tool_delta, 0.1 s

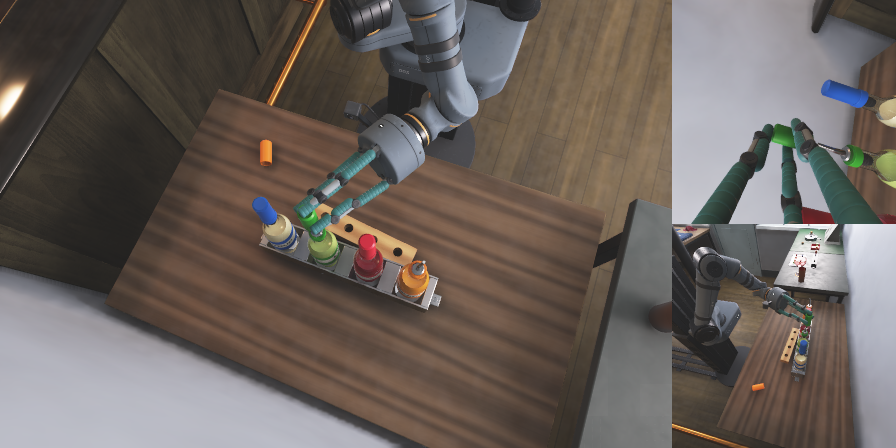R -97 660 225, -78 0 -63, -55 49 67, 33. Camera 984, -8 95 30, 100 8 0

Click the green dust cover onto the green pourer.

R496503499500501500489
